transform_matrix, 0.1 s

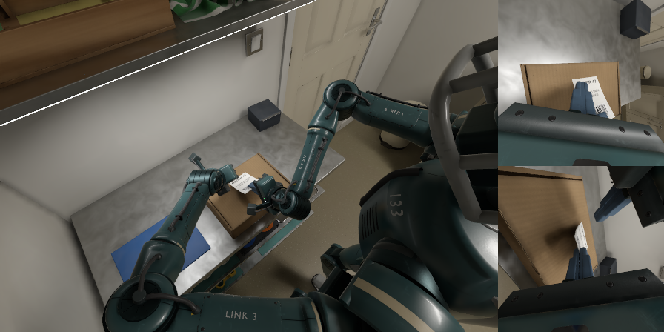R 441 73 137, 80 -8 -60, 59 -6 80, 0. L 522 115 147, 30 -52 -80, -39 -83 39, 0. Base. Camera 166 344 788, 43 -40 -81, -70 -71 -2
right matrix: 0.103 0.592 0.799 0.441 0.995 -0.063 -0.082 0.073 0.002 0.804 -0.595 0.137; gripper: 0.000
left matrix: 0.870 -0.394 0.297 0.522 -0.200 -0.833 -0.516 0.115 0.451 0.390 -0.803 0.147; gripper: 0.000
base: 0.000 0.000 0.000

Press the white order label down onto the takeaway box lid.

right matrix: 0.103 0.576 0.811 0.433 0.995 -0.061 -0.083 0.074 0.001 0.815 -0.579 0.116
left matrix: 0.902 -0.411 0.133 0.518 -0.273 -0.780 -0.564 0.087 0.336 0.472 -0.815 0.136
